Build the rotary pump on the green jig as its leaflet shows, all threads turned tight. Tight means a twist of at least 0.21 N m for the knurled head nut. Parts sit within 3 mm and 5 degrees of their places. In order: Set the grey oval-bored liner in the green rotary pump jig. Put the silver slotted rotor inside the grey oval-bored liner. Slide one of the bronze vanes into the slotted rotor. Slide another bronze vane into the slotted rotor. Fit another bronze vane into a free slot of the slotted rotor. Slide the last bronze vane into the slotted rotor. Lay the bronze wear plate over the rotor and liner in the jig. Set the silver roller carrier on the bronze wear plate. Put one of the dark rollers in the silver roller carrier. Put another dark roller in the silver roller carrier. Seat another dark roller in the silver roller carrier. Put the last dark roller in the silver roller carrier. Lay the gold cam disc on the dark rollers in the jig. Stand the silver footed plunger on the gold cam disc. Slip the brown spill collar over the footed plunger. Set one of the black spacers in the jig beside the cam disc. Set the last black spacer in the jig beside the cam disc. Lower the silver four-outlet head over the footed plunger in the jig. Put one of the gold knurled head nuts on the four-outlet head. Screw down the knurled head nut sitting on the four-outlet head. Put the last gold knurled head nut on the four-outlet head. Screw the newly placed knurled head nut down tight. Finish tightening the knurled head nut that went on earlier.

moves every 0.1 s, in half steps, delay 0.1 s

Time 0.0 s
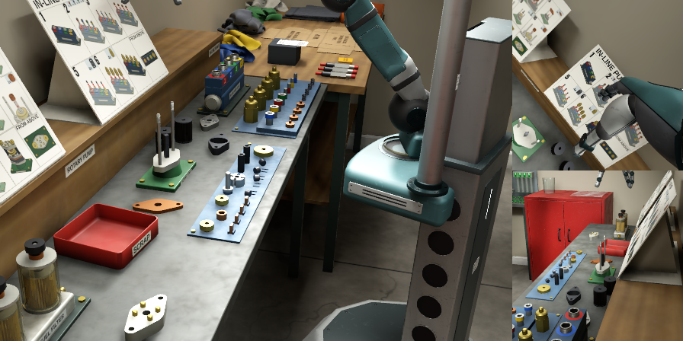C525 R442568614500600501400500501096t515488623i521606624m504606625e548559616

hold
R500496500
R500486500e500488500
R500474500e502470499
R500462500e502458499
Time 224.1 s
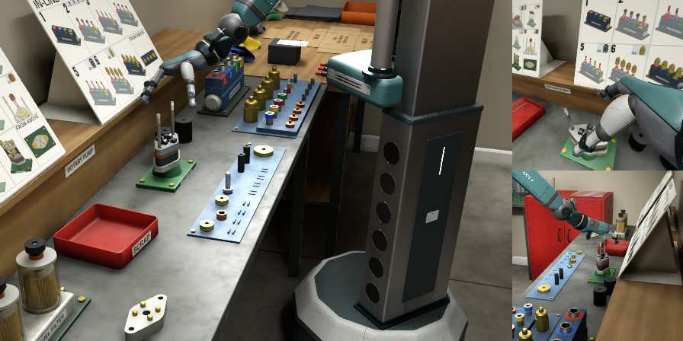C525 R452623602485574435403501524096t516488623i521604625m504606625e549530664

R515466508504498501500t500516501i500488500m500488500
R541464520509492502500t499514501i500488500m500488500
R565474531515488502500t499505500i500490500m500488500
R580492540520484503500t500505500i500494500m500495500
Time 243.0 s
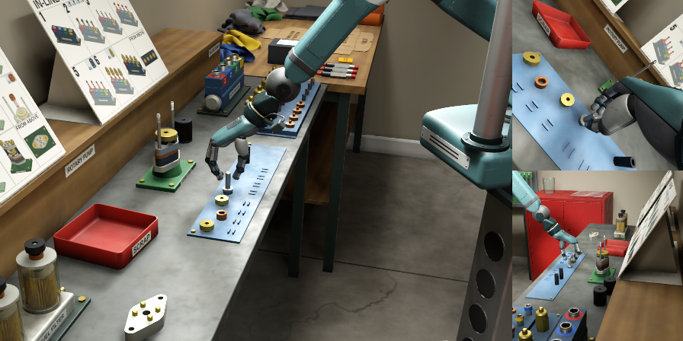C525 R488655573500600500400500502020t515529625i521564626m504564626e577538575

Rt500505500i500494500m500494500
Rt500505500i500494500m500494500
Rt500505500i500493500m500494500
Rt500502499i500497499m500499499
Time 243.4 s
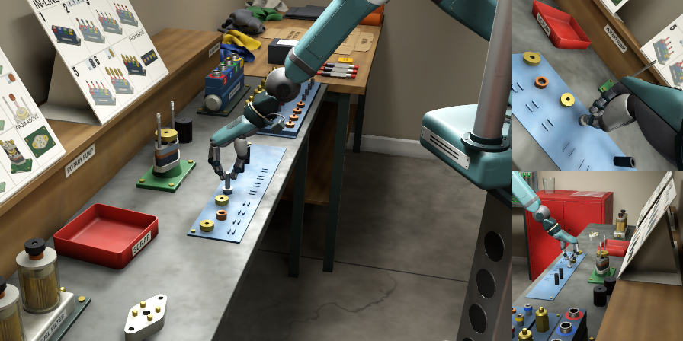C525 R488655573500600500400500502006t515535625i521556626m504556626e577538575

Rt500508497i500495497m500498498
Rt501514495i499492496m500496497
Rt502517494i499490496m501495498
Rm501495497
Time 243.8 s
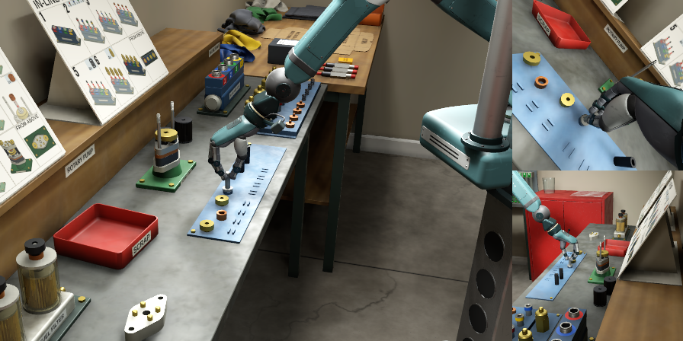C525 R488655573500600500400500502002t515537624i521554625m504555625e577538575

Rm501494497
R500498500m500493497
R500494500
R501482502
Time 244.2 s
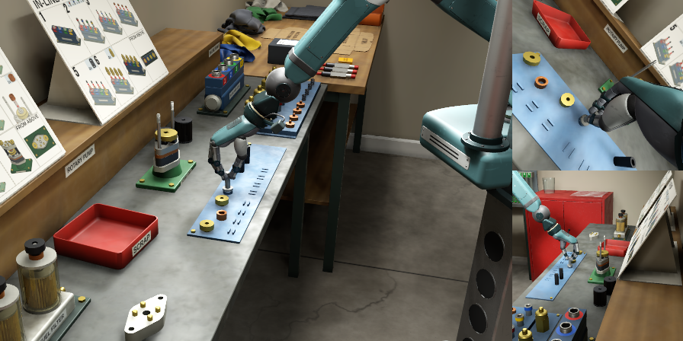C525 R488655573500600500400500502002t516538624i521554625m504555625e577538575

R501468502
R493450504500502500500
R482432511
R465420523500504500500
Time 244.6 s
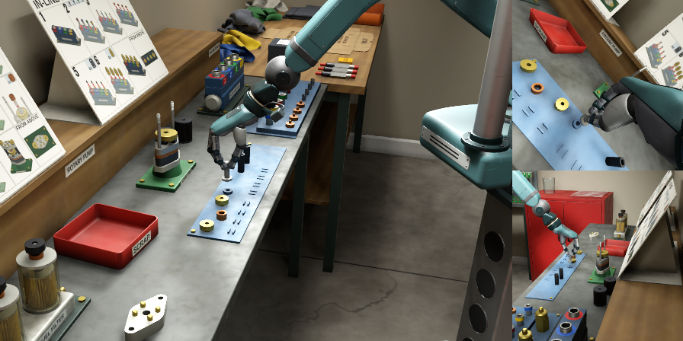C525 R487647574500600500400500503001t516538624i521553625m503555625e580535575

R449422531500506500500
R433432542500506500500
R422444549500506500500
R417454551500506500500
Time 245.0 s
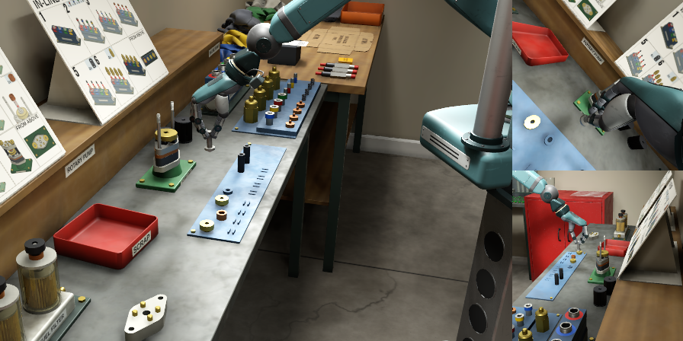C525 R475632581500600500400500507001t516538624i521553625m503555625e581533577

R415462553500506500500
R421470550501506502500
R429482543501506502500
R447496534
